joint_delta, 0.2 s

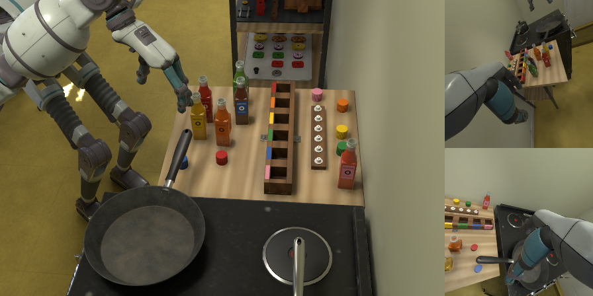R joints 141 46 -65 92 -106 98 -138, 806 -243 326, 0 0 -100, 100 0 0, 119, tips 21 -14 152, 30 130 154, 6 130 155. L joints 132 75 -47 122 105 -95 22, 534 322 297, 0 0 -100, -87 50 0, 61, tips 21 -17 153, 33 -98 154, 9 -98 154. Torso joints 266. Base. Camera 1556 -848 1084, -49 51 -71, 76 65 -5

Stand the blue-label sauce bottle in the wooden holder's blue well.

R499500500499500499499500 L500498499500499499501501t500500500i500500500m500500500 B512485503
